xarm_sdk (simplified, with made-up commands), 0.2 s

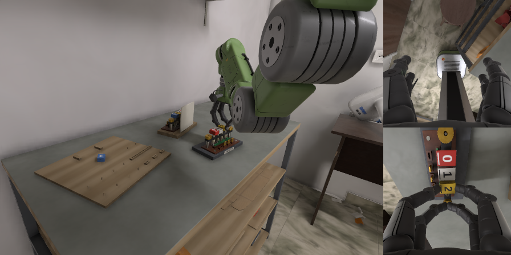R 164 -628 90, -6 -9 -99, 82 -58 1, 21, tips 18 -17 145, 18 20 146, -18 5 141, -18 -5 141. L 452 78 190, 0 0 -100, 0 -100 0, 126, tips 18 74 147, 18 -74 147, -18 -74 147, -18 74 147. Base. Camera 190 102 357, 13 -92 -37, -99 -16 6
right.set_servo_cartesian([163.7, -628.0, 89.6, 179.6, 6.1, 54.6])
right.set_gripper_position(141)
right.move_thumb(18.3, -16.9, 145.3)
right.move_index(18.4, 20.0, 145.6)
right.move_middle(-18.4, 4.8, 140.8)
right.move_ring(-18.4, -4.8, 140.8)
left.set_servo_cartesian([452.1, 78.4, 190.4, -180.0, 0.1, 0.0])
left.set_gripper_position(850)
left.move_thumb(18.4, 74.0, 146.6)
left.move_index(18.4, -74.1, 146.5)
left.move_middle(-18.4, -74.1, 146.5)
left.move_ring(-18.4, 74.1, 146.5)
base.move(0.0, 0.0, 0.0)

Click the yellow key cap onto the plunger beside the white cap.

right.set_servo_cartesian([163.1, -627.3, 85.6, 179.6, 6.1, 54.6])
right.set_gripper_position(40)
right.move_thumb(18.3, 14.2, 128.7)
right.move_index(18.4, -25.0, 117.6)
right.move_middle(-18.4, -22.9, 122.3)
right.move_ring(-18.4, 22.9, 122.3)
left.set_servo_cartesian([452.1, 78.4, 190.3, -180.0, 0.0, 0.0])
base.move(0.1, 0.0, 0.0)
